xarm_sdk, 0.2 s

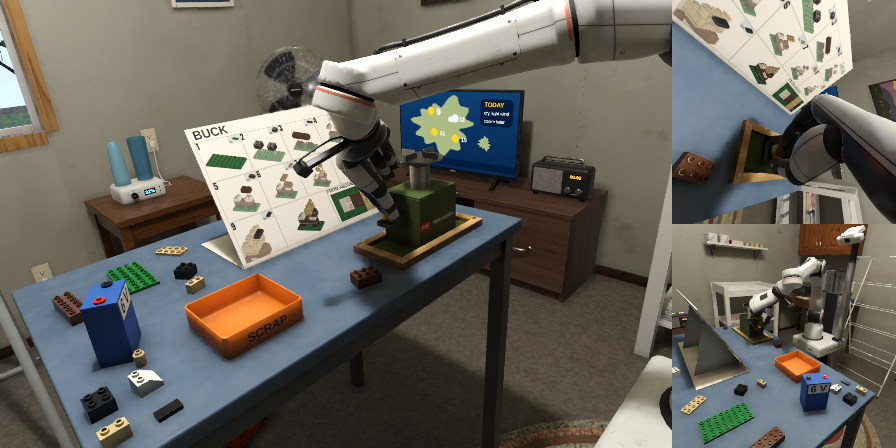R 603 91 99, -20 -44 -88, 91 -42 0, 16, tips 22 40 176, 22 93 178, 9 62 98, -14 58 88, -31 57 80. Base. Camera 57 679 398, 71 -60 -37, -67 -74 -9
arm.set_servo_cartesian([602.9, 90.9, 99.0, 179.7, 28.7, 65.0])
arm.set_gripper_position(102)
arm.move_thumb(21.6, 40.3, 176.0)
arm.move_index(21.7, 93.5, 177.8)
arm.move_middle(9.5, 62.3, 97.7)
arm.move_ring(-14.0, 58.1, 87.5)
arm.move_little(-30.9, 56.7, 79.6)
base.move(0.0, 0.0, 0.0)

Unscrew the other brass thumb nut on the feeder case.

arm.set_servo_cartesian([603.6, 90.6, 97.9, 180.2, 30.0, 46.3])
arm.set_gripper_position(98)
arm.move_thumb(21.8, 41.3, 175.9)
arm.move_index(21.5, 93.0, 177.7)
arm.move_middle(8.4, 63.1, 101.2)
arm.move_ring(-13.9, 57.7, 91.7)
arm.move_little(-30.6, 56.2, 81.8)
